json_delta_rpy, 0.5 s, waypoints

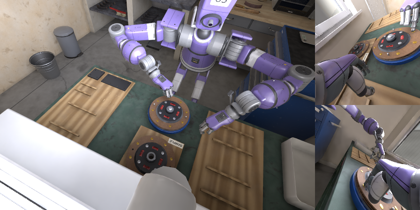R 398 -59 54, 13 34 -93, 33 87 36, 0, tips 21 44 80, 17 47 124, 6 44 74, -10 40 66. L 522 188 73, 0 0 -100, -69 72 0, 43, tips 14 -18 124, 23 -75 126, 6 -76 126, -10 -40 66. Base. Camera 960 51 730, -57 -17 -80, -39 92 7

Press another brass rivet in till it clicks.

{"right": {"position": {"x": -0.7, "y": -1.1, "z": -18.8}, "rotation": {"roll": -0.1, "pitch": 0.1, "yaw": 0.0}, "thumb": {"thumb_x": 0.0, "thumb_y": 0.1, "thumb_z": 0.1}, "index": {"index_x": 0.5, "index_y": 0.1, "index_z": -0.1}, "middle": {"middle_x": -0.1, "middle_y": -0.4, "middle_z": -0.3}, "ring": {"ring_x": 0.3, "ring_y": -0.6, "ring_z": 0.6}}, "left": {"position": {"x": -0.2, "y": -0.1, "z": -0.2}, "rotation": {"roll": -0.1, "pitch": 0.1, "yaw": 0.0}, "grip": 0.45, "thumb": {"thumb_x": 0.1, "thumb_y": -0.3, "thumb_z": 0.1}, "index": {"index_x": 0.0, "index_y": -0.6, "index_z": 0.0}, "ring": {"ring_x": 0.0, "ring_y": 0.0, "ring_z": -0.9}}, "base": {"forward": -0.4, "left": 0.2, "turn_left": 0.0}}
